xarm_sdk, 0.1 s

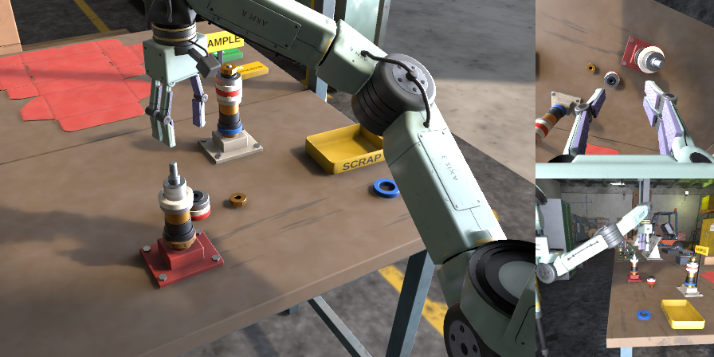R 783 -24 233, 0 0 -100, 10 100 0, 62. Camera 214 524 687, 47 -66 -58, -80 -60 2
arm.set_servo_cartesian([782.8, -24.5, 232.6, 179.9, 0.3, 174.3])
arm.set_gripper_position(441)

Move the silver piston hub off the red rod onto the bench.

arm.set_servo_cartesian([757.7, 16.3, 236.9, 180.1, 0.1, 174.3])
arm.set_gripper_position(347)
